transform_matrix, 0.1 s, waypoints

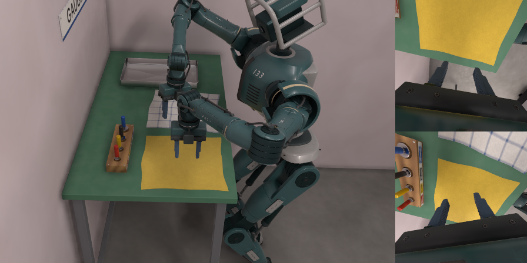R 403 -22 148, 8 8 -99, -94 -32 -10, 56. L 385 212 146, 0 0 -100, -99 14 -1, 57. Base. Camera 581 1242 1037, -17 -78 -60, -98 18 5
right matrix: 0.325 -0.942 0.081 0.403 -0.944 -0.319 0.081 -0.022 -0.051 -0.102 -0.993 0.148; gripper: 0.056
left matrix: -0.144 -0.990 0.005 0.385 -0.990 0.144 -0.005 0.212 0.004 -0.005 -1.000 0.146; gripper: 0.057
base: 0.000 0.000 0.000

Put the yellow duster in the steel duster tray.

right matrix: 0.163 -0.985 0.059 0.387 -0.986 -0.160 0.047 -0.033 -0.037 -0.066 -0.997 0.148
left matrix: -0.143 -0.990 0.005 0.386 -0.990 0.143 -0.005 0.213 0.004 -0.006 -1.000 0.147
